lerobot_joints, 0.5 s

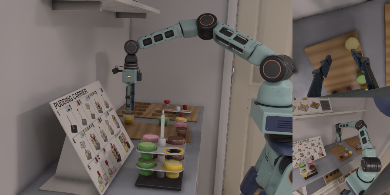R joints 35 61 48 67 -44 69 12, 644 -124 105, 0 0 -100, -1 -100 0, 67. Torso joints 406. Base. Camera 368 1407 474, 13 -97 -20, -99 -14 3
{"j1.pos": 35.3, "j2.pos": 60.9, "j3.pos": 47.6, "j4.pos": 67.2, "j5.pos": -43.8, "j6.pos": 69.3, "j7.pos": 12.1, "grip.pos": 48, "t1.pos": 406.3, "forward.pos": 0.0, "left.pos": 0.0, "turn_left.pos": 0.0}

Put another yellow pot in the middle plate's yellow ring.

{"j1.pos": 35.5, "j2.pos": 64.6, "j3.pos": 46.1, "j4.pos": 59.1, "j5.pos": -43.8, "j6.pos": 71.3, "j7.pos": 5.9, "grip.pos": 48, "t1.pos": 406.4, "forward.pos": 0.0, "left.pos": 0.1, "turn_left.pos": 0.0}
